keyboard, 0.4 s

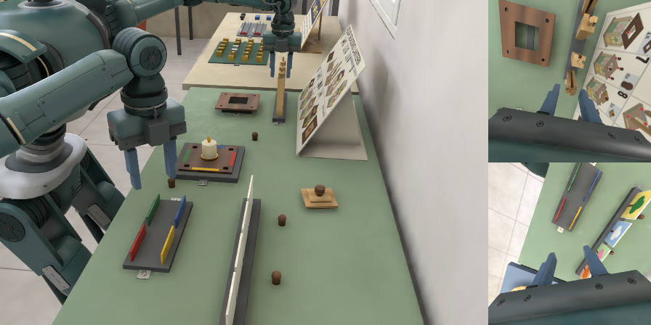R -147 406 649, 0 100 0, 83 0 56, 52. L 114 468 1337, 0 100 1, 99 0 -11, 36. Base. Camera 621, 0 51 86, 100 -1 0

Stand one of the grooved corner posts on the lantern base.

L> d2 f31
